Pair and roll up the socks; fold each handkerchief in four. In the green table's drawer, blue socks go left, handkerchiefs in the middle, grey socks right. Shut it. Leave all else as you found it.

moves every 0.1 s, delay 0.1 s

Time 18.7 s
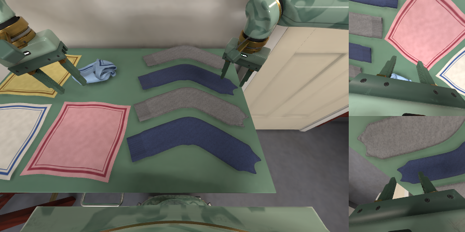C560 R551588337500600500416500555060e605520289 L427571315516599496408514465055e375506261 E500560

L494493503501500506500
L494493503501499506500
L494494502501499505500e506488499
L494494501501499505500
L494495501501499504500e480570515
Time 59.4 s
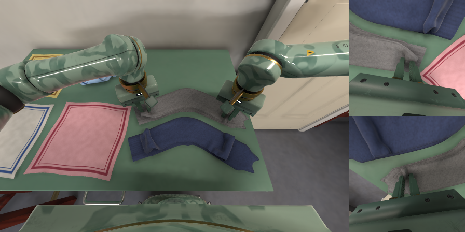C560 R546601308500600500416500555021e613528284 L473601313501600500408500461020e403556293 E500560

R504501497500500500508 L496500498500500500507
R504501497 L496500498
R504501497500500500507 L496500498500500501507
R504500497 L496500498
R504501497 L497500498500500500500
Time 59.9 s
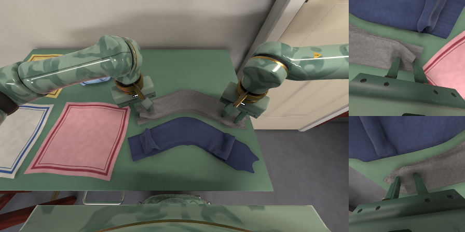C560 R548601306500600501416499555036e615528283 L471601312500600500408500461034e401556293 E500560

L498500499
L499500499
hold
hold
R501496500 L500496500
R501492500 L500491500
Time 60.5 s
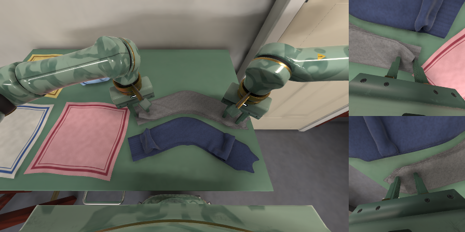C560 R549601306500600500416500555036e615528282 L470601312500600500408500461034e400555292 E500560

R500486499 L500485500
R500483499500500500503 L500482499500500500503
R500482500 L499482499500500500503e500489503
R502483500500500499507 L498483500500500500506e499490502
R505483499 L493483500e495489499
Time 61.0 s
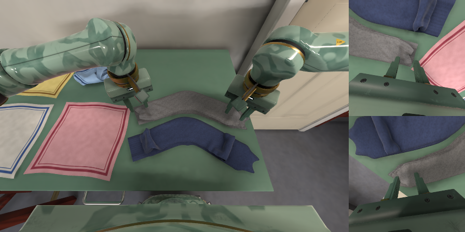C560 R549592305500600501416500555044e616523280 L470592312500600500408500461043e400549293 E500560

R509483497500500500507 L487483499500500500507
R515484496 L480484499
R520485495500500500506 L474485499500500501506
R524485494 L468485499
R527486493499500499503 L464486499500500500504
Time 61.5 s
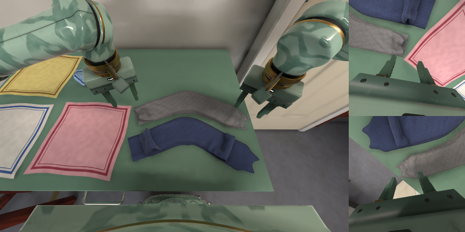C560 R558584303500600501416499555057e623520271 L458583312500600500408500461056e390542288 E500560

R523489494 L468489498
R518492496 L476492499e484498485
R510496498 L488496500
R504499499 L496499500
hold
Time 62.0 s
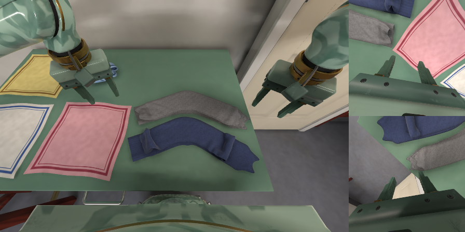C560 R566580302500600500416500555060e628521263 L447580311501600500408501461060e383541281 E500560

hold
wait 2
R500501500e500497499 L500500500e501499499
Re499494499 Le502498497
Re499491499 L500500499e502497495
R499500499e498489498 L500501499e502496494
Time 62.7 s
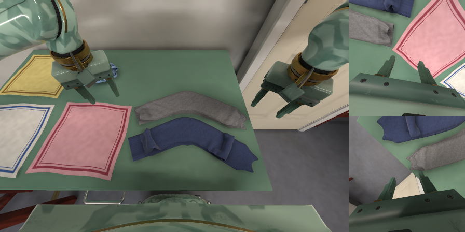C560 R566583303500600500416500555060e627521265 L447582313500600500408500461060e383542281 E500560

Re497489498 Le503495494
Re498487498 Le503495492
R500499499e497486498 Le503493492
Re497486498 Le503493492
R500500499e497487498 L500500499e503493492
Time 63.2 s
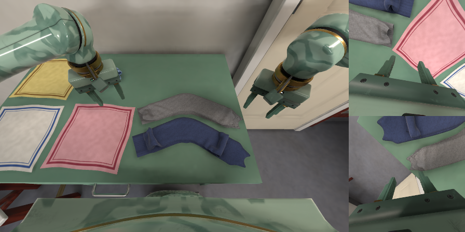C560 R566593308501600500416501555060e626524270 L447593318500600500408500461060e385549283 E500560

Re497486498 Le504492492
Re497486499 Le504492492
R500499499e497486499 Le504492492
Re497488499 L500499499e504493492
R500499499e498490499 Le503494494
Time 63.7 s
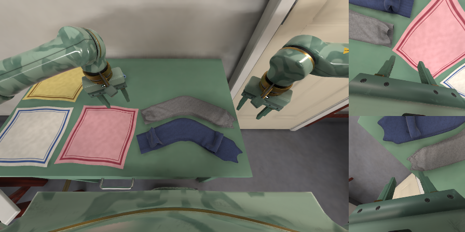C560 R566603313501600500416501555060e624528274 L447603323500600499408500461060e386556284 E500560

Re498492499 Le502495496
R500498499500500501500e499495499 L500499500e502496497
R499498500e501497498 L500498500
hold
hold
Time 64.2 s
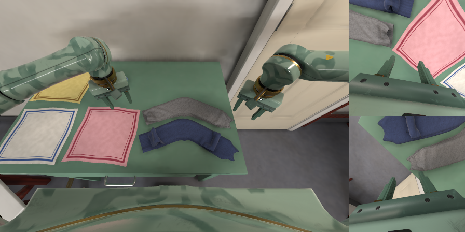C560 R566609316500600500416500555060e623530277 L447608325500600500408500461060e387559284 E500560

hold
hold
R494499493499500501500
R487501485496500502500
R480503477494500504500
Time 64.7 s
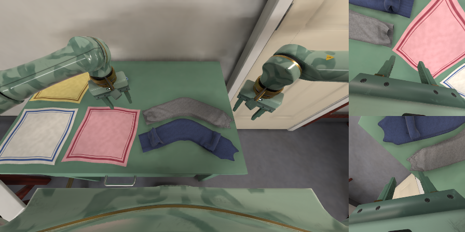C560 R564609314499600499416500555060e622530277 L447608325500600500408500461060e387559284 E500560

R475504472492499505500
R474505472491500506500
R476507474491500506500
R478509477491500506500
R480509480491500506500
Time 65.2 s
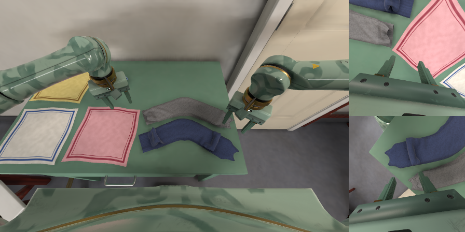C560 R551612300490598483416500554060e619535281 L447608325500600500408500461060e387559284 E500560

R481509483491500506500
R483510486492500506500
R485512489493500506500
R488513491494500506500
R491512494496500505500
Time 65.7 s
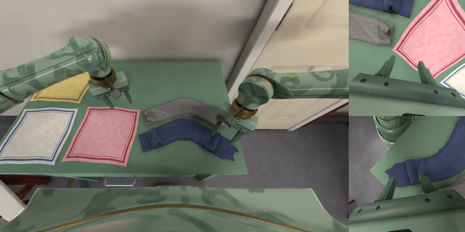C560 R542618292480593469416500554060e616542284 L447608325500600500408500461060e387559284 E500560

R494510497497500503500
R497505499
R499501499
hold
hold
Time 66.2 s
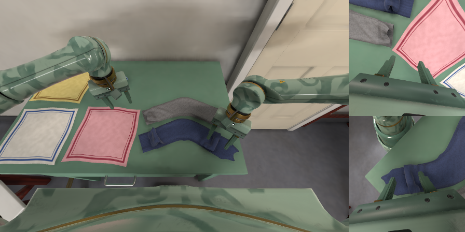C560 R540622291476591466416498554060e615544285 L447608325501600500408500461060e387559284 E500560

R500502500
R500505500
R500507499
R500509499
R500510499
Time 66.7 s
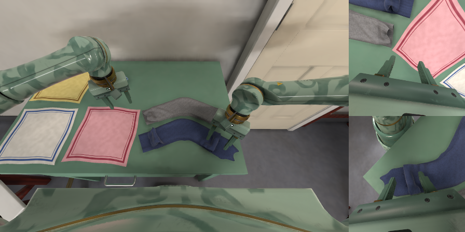C560 R540625291476591466416498554060e615546285 L447608325501600500408500461060e387559284 E500560

R500509500
R500507500
R500506500
hold
hold
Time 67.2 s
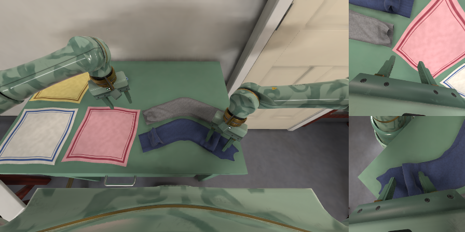C560 R540629291476591466416498554060e614548285 L447608325501600500408500461060e387559284 E500560

hold
R499499500500500501494
R498500501500500501489
R498500501500500500500
R498499501500500499494
R497499501
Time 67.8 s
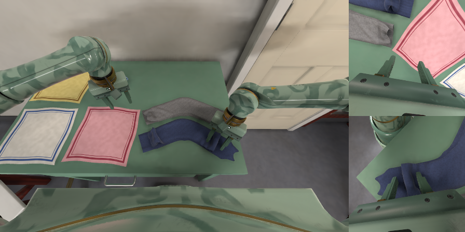C560 R539629292476591466416498554049e614548286 L447608325500600500408500461060e387559284 E500560

R497500501500500500495
R498500501
R498500501500500500494
R498500502
R498500502500500500491
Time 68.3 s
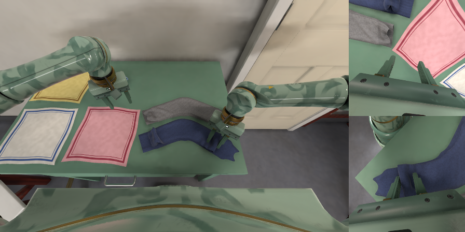C560 R538629292476591466416498554032e612549287 L447608325500600500408500461060e387559284 E500560

R497499501
R497499501500500500497
R498500501
R498500501501500500492
R498500501
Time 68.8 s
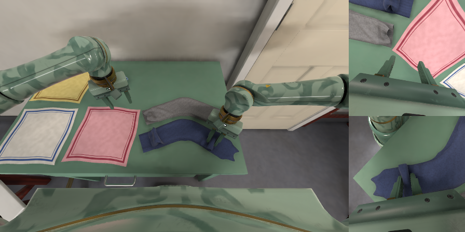C560 R536629293476591466416498554012e611549288 L447608325501600500408500461060e387559284 E500560

R497499501500500500494
R497500502500500500494
R497500502
hold
hold
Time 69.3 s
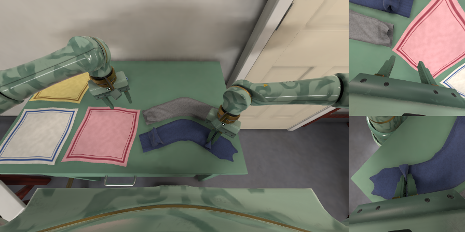C560 R535629294476591466416498554006e610549289 L447608325501600500408500461060e387559284 E500560

R500500500500500500490
hold
hold
hold
R502499498500500500513
R504499496500500500526
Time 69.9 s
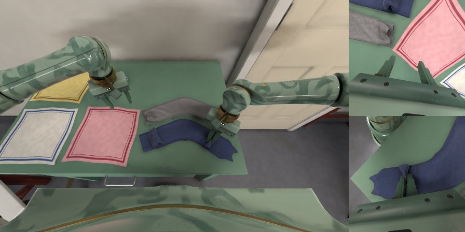C560 R535629294476591466416498554008e610549289 L447608325501600500408500461060e387559284 E500560

R506500496
R506500496500500500514
R506500496
R506499496500500500513
R506499495
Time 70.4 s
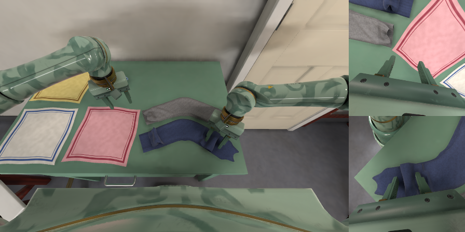C560 R538629292476591466416498554058e613548286 L447608325501600500408500461060e387559284 E500560

R505500496
R503500497
hold
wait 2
R500500500
R500501500500500501500
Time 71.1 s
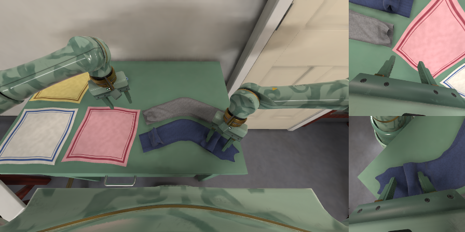C560 R540629291476591466416498554058e614548285 L447608325501600500408500461060e387559284 E500560

hold
R500501500501500501500
hold
hold
hold
R499500500500500500495
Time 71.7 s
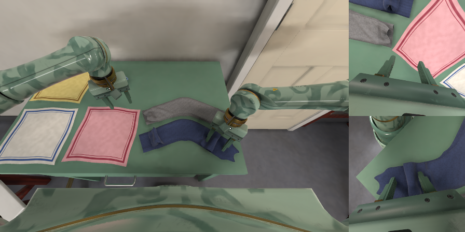C560 R540629291475591466416497554058e615549285 L447608325501600500408500461060e387559284 E500560

R498500501500500500489
R497500501
R497500501500500500495
R498501501
R498501501500500500495
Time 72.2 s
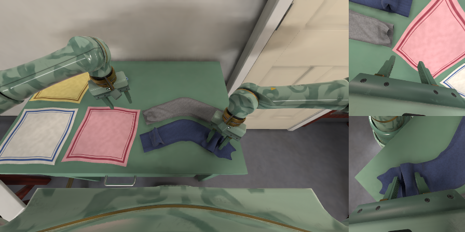C560 R539629292475591466416497554042e614549285 L447608325501600500408500461060e387559284 E500560

R497500501
R497500501500500500494
R498500501
R498500501500500500495
R498501502
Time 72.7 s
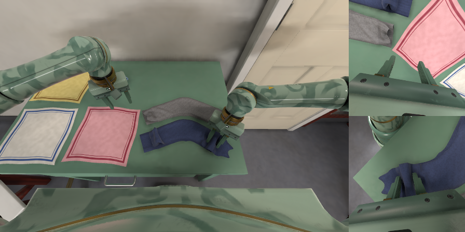C560 R537629293475591466416497554026e613549287 L447608325501600500408500461060e387559284 E500560

R498501502500500500494
R497500501
R497500501501500500495
R498501501
R498501501500500500492
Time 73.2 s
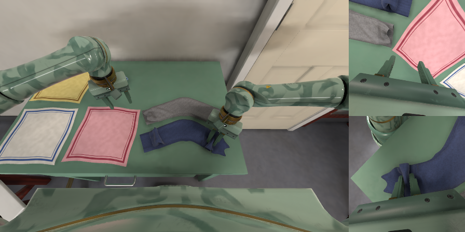C560 R536629294475591467416496554015e612549287 L447608325501600500408500461060e387559284 E500560

R497500502500500500492
R496501502
hold
hold
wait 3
R498494502500501500500 L504498497499499498500
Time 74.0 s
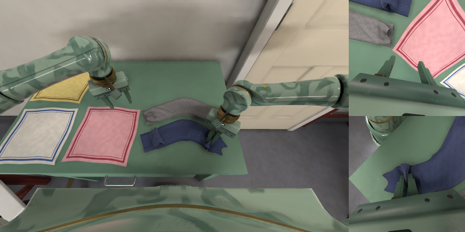C560 R535629295475591467416496554007e611550288 L447608325501600500408500461060e387559284 E500560

R497486503499501499500 L509496495498498496497
R495477505499501498500e496485506 L515494492497498493500
R492470506499502498500e495481507 L519492488497497491500
R490467506499504499500 L521490486496496490500
R489467505499506499500 L522489486495495489500
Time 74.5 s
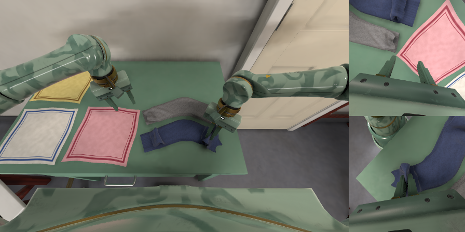C560 R532618297476591466418499557007e609543291 L454606321512599496410509457057e387559284 E500560

R488467506500507499500 L525487485494495488500
R486467505500507500500 L525486484493494488496
R485467504500508500500 L526485483493494487500
R486468504500508500500 L525484483493494487500
R488470503500509500500 L523483485493494488500
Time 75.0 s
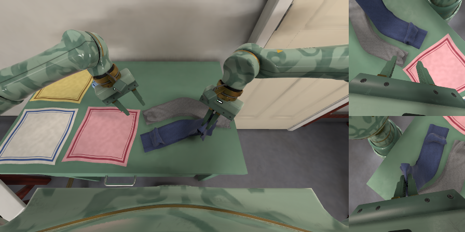C560 R525601300472591470426500567007e607536293 L468598313534593487419522446053e387560284 E500560

R491471502499509500500 L522482487493494488497e501507498
R494473502500510500500 L521482488493493488500
R495474502500511500500 L521482489493492489500
R496474501500512500500 L520481489492492490500
R496476500500512501500 L519481489492492490500
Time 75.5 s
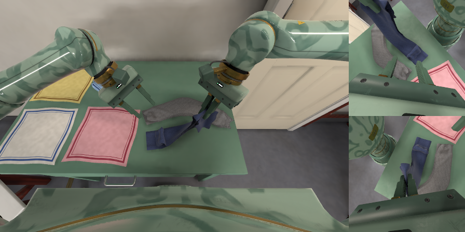C560 R521585301467591475440500580007e608530292 L479589306554582481432530433050e388562283 E500560

R496476501500512501500 L518480490492492489500
R497477500500512500500 L517479492493492489497
R498478500500512500500 L515479493493492489500
R498479501500512500500 L514480494492492490497
R498480501500511500500e502488496 L513480496492492490500
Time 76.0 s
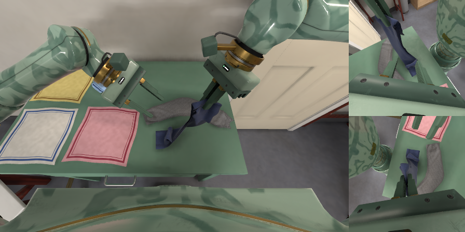C560 R519573302462591483460500592007e610525289 L489578302572567480449531419046e387564281 E500560

R499481500500511500500e503488495 L511480498493491490500
R500482500500511500500 L509481499493491490500
R500483500500511500500 L509482500493491491500
R501483500500510500500 L509481502492490492500
R502483500500510500500 L508482502492489492500e499505496
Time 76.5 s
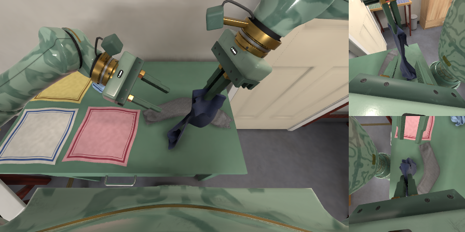C560 R519563302459591492479500598007e611520287 L494568301585551485469525408046e386566279 E500560

R502484499500510500500 L507482502493489492500e499506496
R502485499500510500500 L506482504493490492500
R503486500500510500500 L505482505492490492500
R504487500500510500500 L504484506493490492500
R504490499500508500500 L503487505494492493500
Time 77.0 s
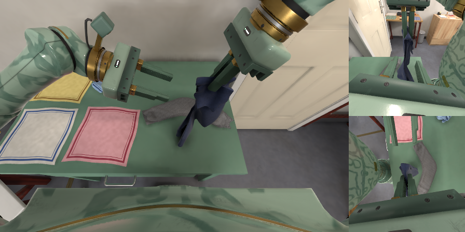C560 R520555302458591499498500600007e613516284 L498558303593537497491514401046e385567278 E500560

R503493499500505500500 L502490504496494495500
R501496499500503500500 L501494502
L500498501499499499500
hold
R500500500
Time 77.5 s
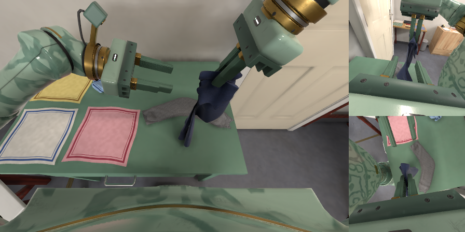C560 R521552302458591502505500600007e614515283 L498555305595531502499509400046e385567277 E500560

hold
hold
hold
Le493483501
L501500499e487468503
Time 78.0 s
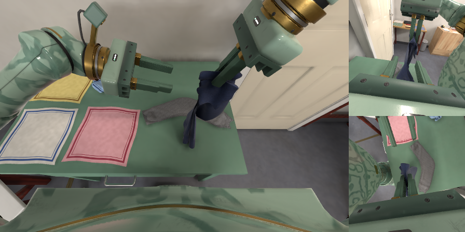C560 R521553302458591502505500600007e614515283 L499555305595531501498509400046e384565277 E500560

L500499499e487463503
Le489466502
Le492467502
L500500499e494468502
Le496470502
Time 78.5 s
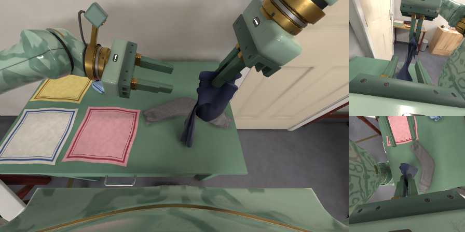C560 R521553302458591502505500600007e614515283 L499555305595531502499509400046e379550279 E500560

Le499472502
Le499473501
Le500474501
Le501477501
hold
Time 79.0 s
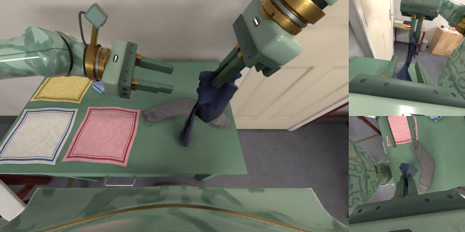C560 R521553302458591502505500600007e614515283 L498555305595531502499509400046e378533279 E500560

hold
hold
hold
hold
hold
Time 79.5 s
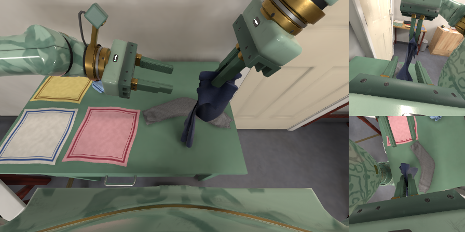C560 R521553302458591502505500600007e614515283 L498555305595531502499509400046e378532279 E500560

hold
hold
L506501498499500500500
L512503497498501500504
L519505496496502500500
L523505495495501500506
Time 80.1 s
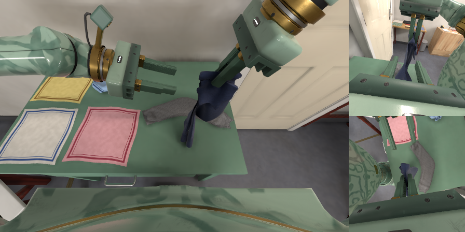C560 R521553302458591502505500600007e614515283 L502556305595531500498507400050e382531284 E500560

L525505495495501500500
L524503495496501500500
L523503496
L522502496499500500500
L521501496
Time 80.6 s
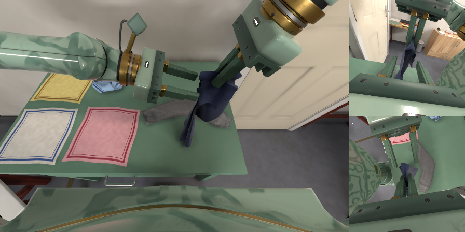C560 R521553302458591502505500600007e614515283 L515559302595531497496500400052e394526294 E500560

L521501497
L520501497
L519500497
L515500498
L511500498
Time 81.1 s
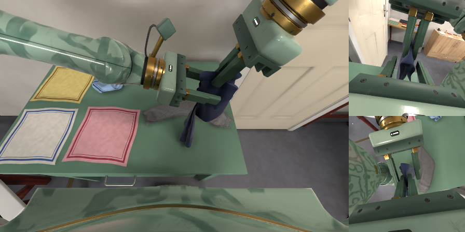C560 R521553302458591502505500600007e614515283 L526560301595531496496500400052e406520300 E500560

hold
hold
hold
L500499500500500500484
L501499501500500500468
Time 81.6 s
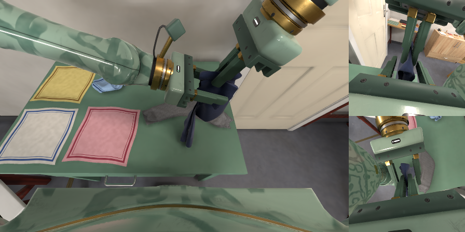C560 R521553302458591502505500600007e614515283 L528560301595531497497500400046e407519300 E500560

hold
L500500500
L499500500500500500480
hold
L500499500
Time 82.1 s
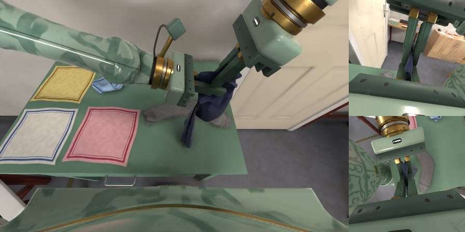C560 R521553302458591502505500600007e614515283 L528560301595531497497500400006e407519300 E500560

hold
hold
hold
hold
hold
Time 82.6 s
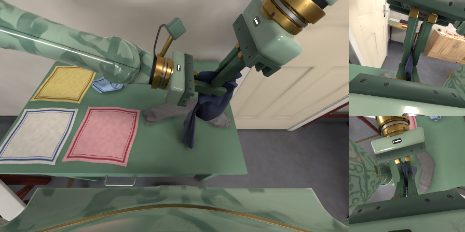C560 R521553302458591502505500600007e614515283 L528560302595531497497500400006e407519300 E500560

hold
hold
hold
hold
hold
hold
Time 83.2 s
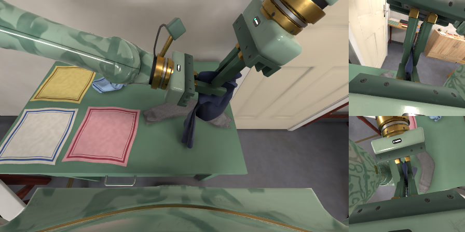C560 R521553302458591502505500600007e614515283 L528560302595531497497500400006e407519300 E500560

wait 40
R500500499500500500513
hold
hold
hold
R500499500500500500512
hold
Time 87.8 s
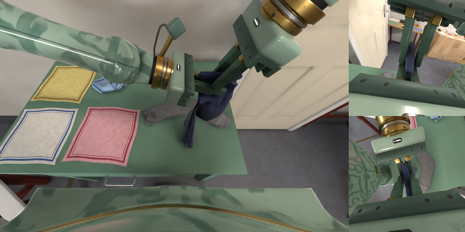C560 R521553302458591502505500600032e614515283 L528560302595531497497500400006e407519300 E500560

hold
hold
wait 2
R501494499
R503489499500500500505
R507484499
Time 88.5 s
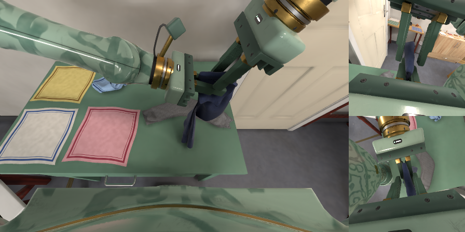C560 R522550302458591502505500600032e614514283 L528560302595531497497500400006e407519300 E500560

R510482499500500500508
R513484499
R515489499500500500508
R517495498500500502500
R519499498500500505509
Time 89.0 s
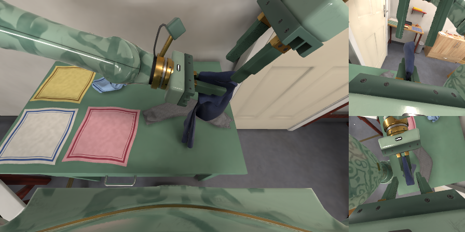C560 R529544301457590502505500600048e619514277 L528560302595531497497500400006e407519300 E500560

R522501497500500506500
R525503497500500506509
R529506497500500506500
R531509497500500506504
R527509497500500505500
